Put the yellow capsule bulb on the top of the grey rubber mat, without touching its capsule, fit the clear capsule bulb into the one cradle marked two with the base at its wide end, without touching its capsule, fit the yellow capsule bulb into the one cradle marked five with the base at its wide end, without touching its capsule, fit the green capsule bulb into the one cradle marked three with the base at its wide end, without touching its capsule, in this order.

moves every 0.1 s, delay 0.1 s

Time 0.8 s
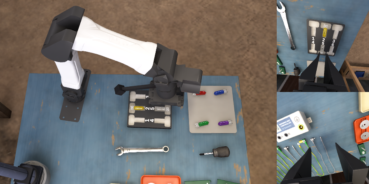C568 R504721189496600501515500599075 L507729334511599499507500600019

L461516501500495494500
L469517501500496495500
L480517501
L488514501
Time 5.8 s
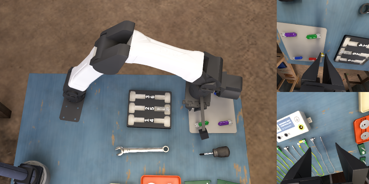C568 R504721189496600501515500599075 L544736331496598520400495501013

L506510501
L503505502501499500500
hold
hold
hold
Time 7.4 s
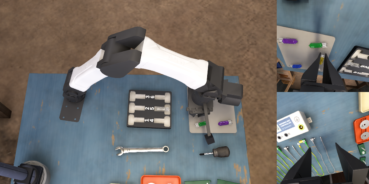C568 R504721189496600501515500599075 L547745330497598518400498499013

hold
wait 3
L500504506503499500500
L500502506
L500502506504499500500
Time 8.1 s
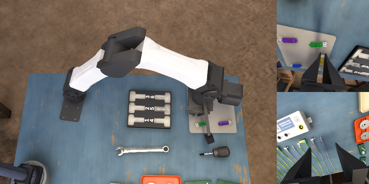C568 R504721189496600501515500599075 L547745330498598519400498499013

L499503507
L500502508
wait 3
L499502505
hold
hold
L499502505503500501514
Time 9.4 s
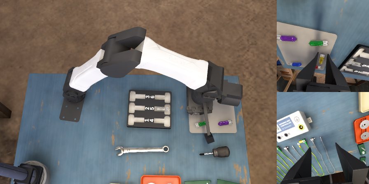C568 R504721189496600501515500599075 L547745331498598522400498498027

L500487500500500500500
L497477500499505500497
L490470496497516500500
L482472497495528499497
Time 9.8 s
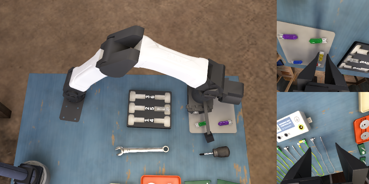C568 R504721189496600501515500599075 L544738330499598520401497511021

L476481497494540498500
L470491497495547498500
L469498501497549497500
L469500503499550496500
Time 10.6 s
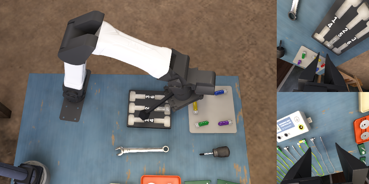C568 R504721189497600501515500599075 L526735332522598503471504595021

L489508506503531495500
L493512504502523497500
L496514502501513499500
L497511500501506500500
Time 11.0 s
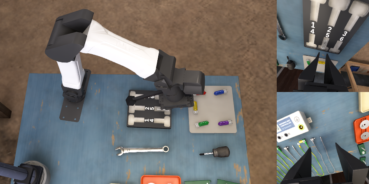C568 R504721189497600501515500599075 L523739334526597498501501600021

L499506499
L499503500500501500500
hold
hold
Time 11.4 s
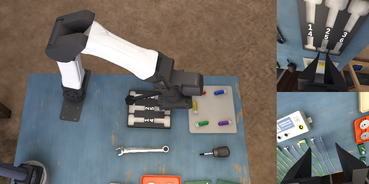C568 R504721189496600501515500599075 L523740334526596498503501600021

L499502499
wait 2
L500506499
L502510498
L502512499499500500500
L502511499
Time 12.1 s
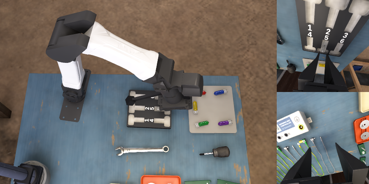C568 R504721189496600501515500599075 L523742334526596498503501600021

L501510498
L501509499
hold
hold
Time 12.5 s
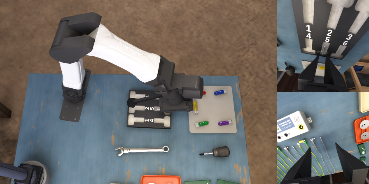C568 R504721189496600501515500599075 L524745334527596498503501600021

hold
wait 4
L500502500500500501497
hold
L499502499500501500497
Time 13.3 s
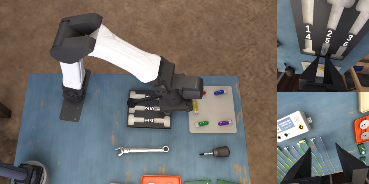C568 R504721189497600501515500599075 L524746334526597498503501600018

hold
L500501500500500500497
hold
L500500500499500500497
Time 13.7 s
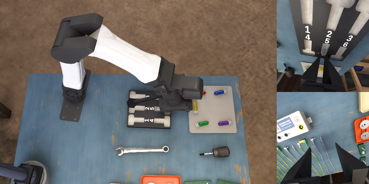C568 R504721189496600501515500599075 L524746334526596498503501600013

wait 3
L500491500500500500500
L499482501500501500500
L495473500500509501500
L490471499500519502500
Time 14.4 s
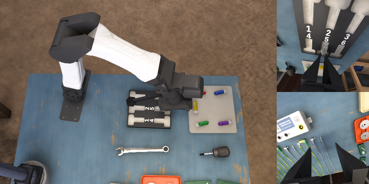C568 R504721189496600501515500599075 L523741334525597497508501600013

L486476500501529503500
L483484499501536504500
L481491498500540504500
L481495498499542504500
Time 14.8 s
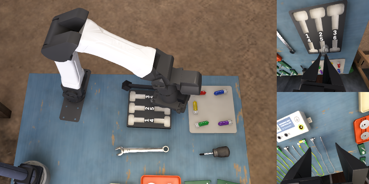C568 R504721189497600501515500599075 L516735334516598489549502587013

L483497498498542503500
L484499496497542502500
L485500495495540501500
L487500493494538500500
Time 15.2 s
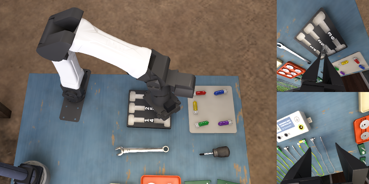C568 R504721189497600501515500599075 L511734333505598479587506549013

L489501493495532499500
L491503493495528499500
L493504493495524499500
L495505493495521499500
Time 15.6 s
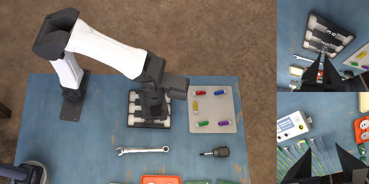C568 R504721189496600501515500599075 L508735330497596473599507512013

L497508494496515498500
L499509495497510499500
L499507497
hold
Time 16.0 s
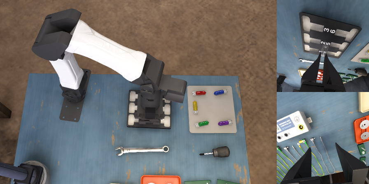C568 R504721189496600501515500599075 L507738329494595470600505497013

L499502499500501500500
hold
hold
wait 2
L499506500
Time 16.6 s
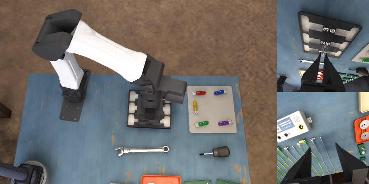C568 R504721189496600501515500599075 L507738329494595470600505497013

L500511501
L499513500
L500512499
L500510500
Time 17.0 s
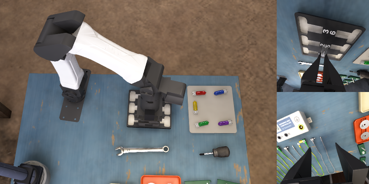C568 R504721189497600501515500599075 L507742329494595470600505496013

L501509500
hold
L500504500
hold
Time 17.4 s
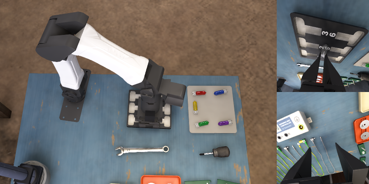C568 R504721189496600501515500599075 L508744328494595470600505496013

L499502501
hold
hold
hold
L499502500500500501514
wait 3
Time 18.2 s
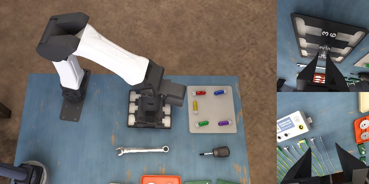C568 R504721189496600501515500599075 L508744329494595470600505497027

L500496500
L500487500500500500500
L498479502502493501500
L495475506505481504500
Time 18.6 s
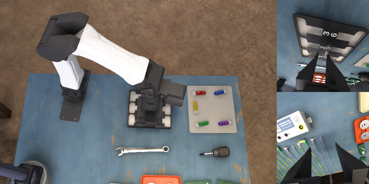C568 R504721189496600501515500599075 L507740329493595471600507499027

L491479508507468507500
L487486507508461509500
L485491505509456510500
L486493503509453510500
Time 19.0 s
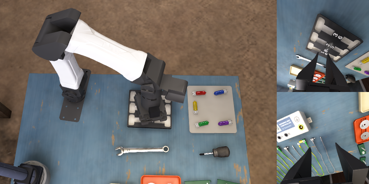C568 R504721189497600501515500599075 L503735331494597477591515539027

L488495500510451509500
L489497498510449508500
L491499497510449507500
L493500495510449506500
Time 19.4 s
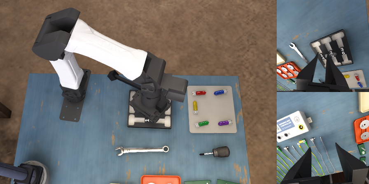C568 R504721189496600501515500599075 L498733331495599486547515587027

L495501495510450505500
L498502495510449504500
L501501495510450503500
L505501495510449501500
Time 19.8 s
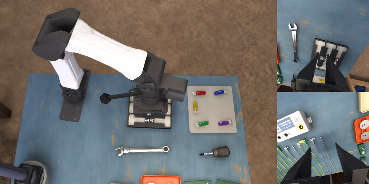C568 R504721189497600501515500599075 L497733329496600495481504598027

L508501497510451499500
L511501499509452498500
L511501501508457497500
L510501501507464497500
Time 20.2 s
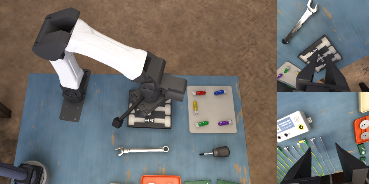C568 R504721189496600501515500599075 L500734327496600505426494567027

L510502503506468497500
L509503504506471497500
L509504503506473497500
L510506505506473496500
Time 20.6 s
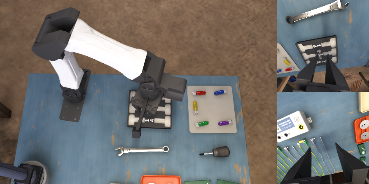C568 R504721189497600501515500599075 L504735328497599512405494531027

L509508504504477497500
L506509503503484498500
L503507501502491499500
L501505502
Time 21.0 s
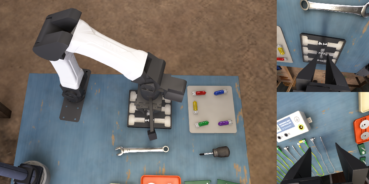C568 R504721189497600501515500599075 L508737329498599516400497505027

hold
hold
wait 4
L500502500500501497497
L500502500500501494500
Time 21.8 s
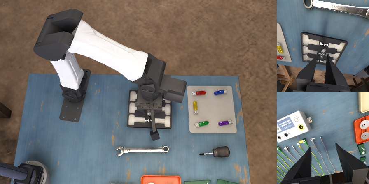C568 R504721189497600501515500599075 L508738329498599516400498503027

L499502500500502492497
L499502500499502490500
L499502500499502489500
L498502500499502489500
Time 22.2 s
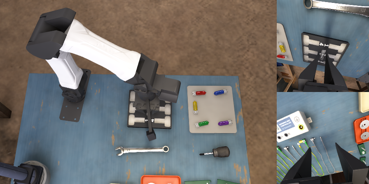C568 R504721189497600501515500599075 L508739329509598515400509505021

L498503499500502490500
L498503499500502490500
L499502500500502492500
L499501500500501495500
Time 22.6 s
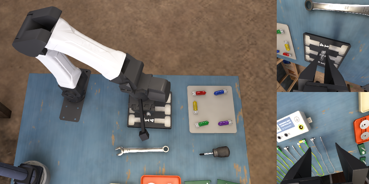C568 R504721189497600501515500599075 L507740329523596514403522507021

L500501500500501497500
hold
hold
L499500500
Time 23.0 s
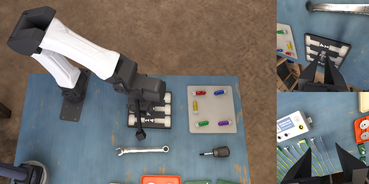C568 R504721189496600501515500599075 L507740329526596513404525508021

hold
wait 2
L500505501
L500510501501500501500
L499512500
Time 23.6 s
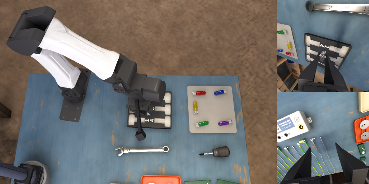C568 R504721189497600501515500599075 L508741329526596514404525508021

L500511501
L500507501
hold
L499502500500501500500
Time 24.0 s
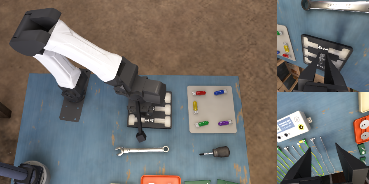C568 R504721189496600501515500599075 L508744329525596514403525507021

hold
L499502500
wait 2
L499502500500500500497
hold
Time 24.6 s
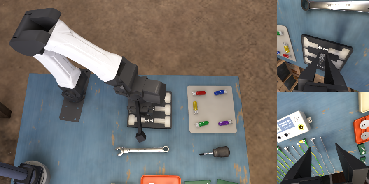C568 R504721189497600501515500599075 L508744329526596514404525508019

L499502501500500500497
hold
L499501500500500501497
hold
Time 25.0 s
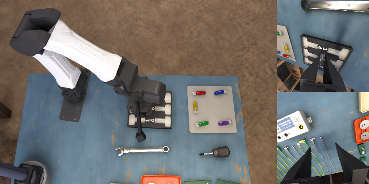C568 R504721189497600501515500599075 L508744329526596514403525508014

L499501500500500500497
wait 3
L499493500
L498484500500501501500
L496479500501509503500
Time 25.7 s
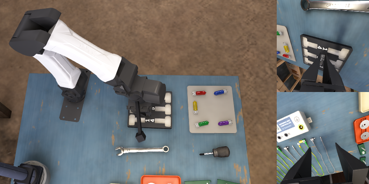C568 R504721189496600501515500599075 L507742329525596514403524508013

L493479499502519504500
L488485500503529506500
L485490501504535507500
L484494502504539507500
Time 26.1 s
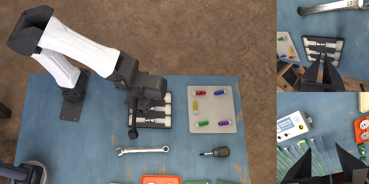C568 R504721189497600501515500599075 L503737329522597510408517535013

L485496503504540507500
L486498505504541507500
L487499507503541506500
L489500508502539505500
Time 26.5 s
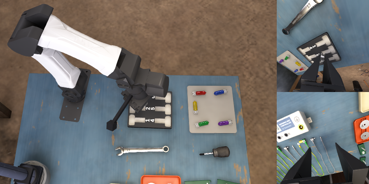C568 R504721189497600501515500599075 L498735331517598505437506578013

L492501507502536504500
L495503506502530503500
L496504507501526503500
L497506506500523502500
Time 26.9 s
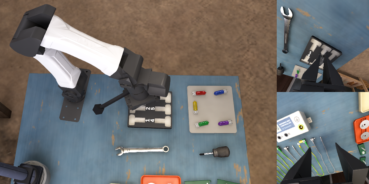C568 R504721189497600501515500599075 L494736333513599501477502597013

L497508505500521502500
L497511504500515501500
L498511503500508501500
hold
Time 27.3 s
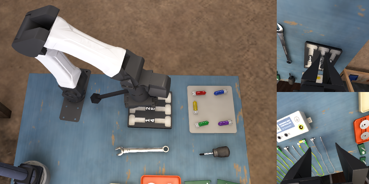C568 R504721189497600501515500599075 L493740335511599499502501600013

L499504501500501501500
hold
hold
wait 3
L500505500
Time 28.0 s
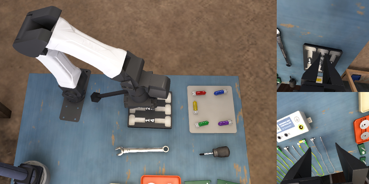C568 R504721189497600501515500599075 L493740335511599499503501600013

L500509501
L500511501500499500500
L500510500
L500509500500500500500
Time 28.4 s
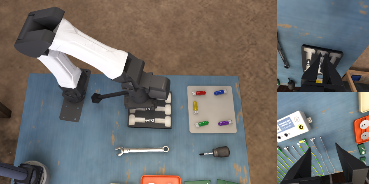C568 R504721189497600501515500599075 L493743335511599499502501600013

L499508500
hold
hold
hold
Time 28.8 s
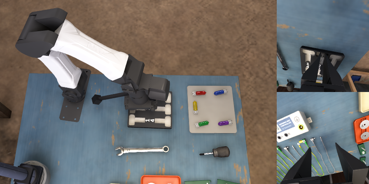C568 R504721189497600501515500599075 L493745335511599499502501600013

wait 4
L499502501501500501506
hold
hold
hold
L499496500500500500500
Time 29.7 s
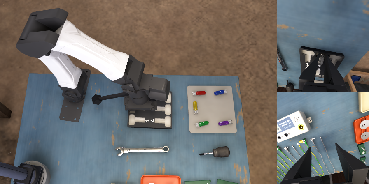C568 R504721189497600501515500599075 L493745336511599499502500600019

L499487500
L503477500499503500500
L510468500499508500500
L520469499498518501508
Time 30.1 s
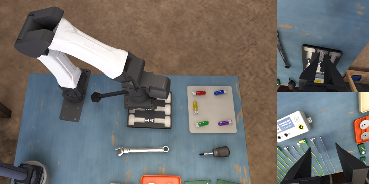C568 R504721189497600501515500599075 L494738336510599498506501600019

L533480499496531502500
L544492500495541502500
L550499500494546501500
L553500498493546499500
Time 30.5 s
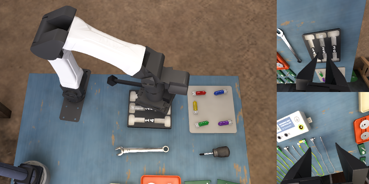C568 R504721189497600501515500599075 L509733336505599489552507585027

L554500496492545498500
L555501494492543497500
L553502493492541496500
L548503492492537496500
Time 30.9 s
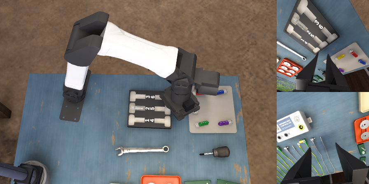C568 R504721189497600501515500599075 L530733334499597478590511541027

L542505493493531496500
L535509493494524496500
L529514494495518495500
L521517495496512497500
